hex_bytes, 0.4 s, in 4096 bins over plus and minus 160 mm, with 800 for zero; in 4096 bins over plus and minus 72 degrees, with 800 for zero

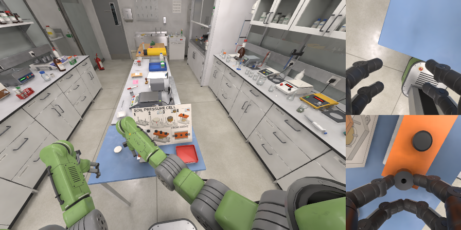R -229 679 382, 0 100 0, 52 0 -85, 19, tips 18 -17 145, 18 18 146, -18 5 141, -18 -5 141. L -447 666 230, 1 100 0, 90 0 44, 56, tips 18 37 147, 18 -36 146, -18 -36 146, -18 36 146. Base. Camera 774, 0 68 73, 100 0 0

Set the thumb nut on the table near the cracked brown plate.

8518B77F77FB7F8266F6D80080080080D7F77F48008008008008008008008008008008008008CB800800800800800800800800800800800800800800800
